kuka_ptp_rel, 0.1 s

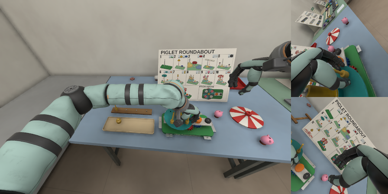R joints 129 85 -91 115 112 -79 73, 544 -215 254, -1 0 -100, 99 17 0, 27, tips 13 19 104, 20 58 105, 5 58 105. L joints 99 34 -72 96 90 -63 37, 522 -97 79, 5 0 -100, -40 92 -2, 28, tips 12 -19 105, 20 -59 105, 5 -59 105. Torso joints 136. Base. Head 11 26. Camera 229 16 469, 73 17 -67, 18 -98 -5

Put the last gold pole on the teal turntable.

L: PTP_REL {A1 0.13, A2 0.04, A3 0.04, A4 0.02, A5 0.16, A6 -0.09, A7 0.03}
L: GRIP(28.0)
